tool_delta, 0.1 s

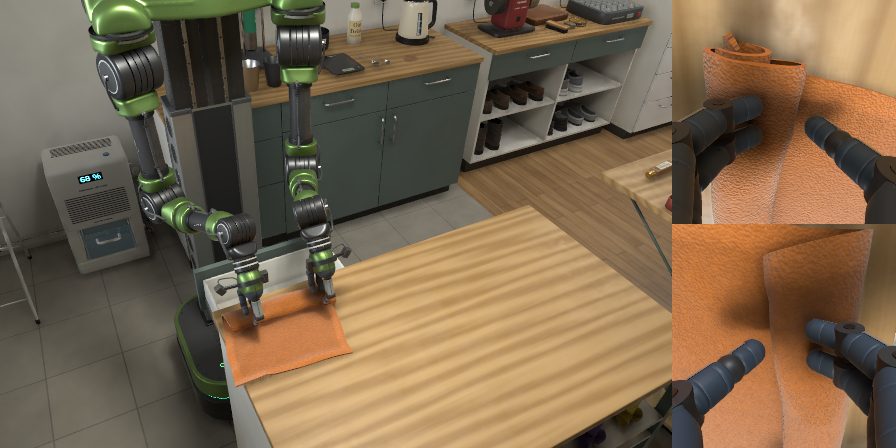R -185 1054 954, 1 100 -1, -46 1 89, 28, tips 0 -22 145, 12 23 146, -12 23 146. L -12 1054 1031, 1 100 -2, 45 -2 -89, 29, tips 0 23 146, 12 -23 147, -12 -23 147. Base. Camera 1901, 1 62 78, 100 -2 0

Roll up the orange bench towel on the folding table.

R500501497508500500501t500498500i500500500m500499500 L500500497492501500499t500499500i500500500 B500500500
